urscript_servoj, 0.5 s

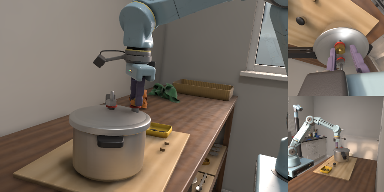R joints -56 30 -36 91 -3 77 131, 501 277 193, 1 0 -100, -69 72 -1, 32. Torso joints 487. Camera 220 852 335, 40 -89 -21, -90 -42 8
servoj([-0.9822, 0.5197, -0.6239, 1.5804, -0.0591, 1.3468, 2.2881])
rq_move(140)
set_torso([0.487])

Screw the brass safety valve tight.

servoj([-0.8788, 0.5097, -0.4787, 1.5515, -0.1275, 1.3391, 1.8412])
